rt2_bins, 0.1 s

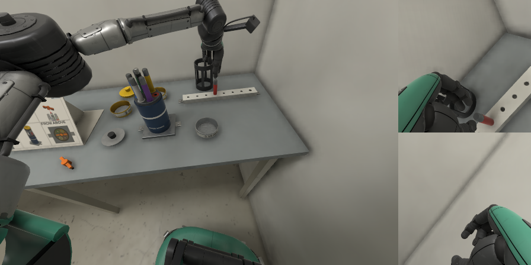R 481 -95 686, 58 0 -82, 82 -1 58, 17, tips 15 24 124, 15 70 126, 6 43 74, -10 40 66, -22 39 60. L 696 80 121, 0 1 -100, -100 -7 0, 22, tips 15 -29 124, 24 -65 125, 6 -66 126, -10 -40 66, -21 -39 60. Base. Head 13 38. Camera 187 19 388, 60 18 -78, 22 -97 -5

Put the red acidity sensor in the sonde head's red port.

0 128 128 128 128 128 128 208 128 128 128 128 128 128 128 128 128 128 128 128 128 128 128 128 128 121 127 128 128 197 128 128 128 128 128 128 128 128 128 128 128 128 128 128 128 128 128 128 128 128
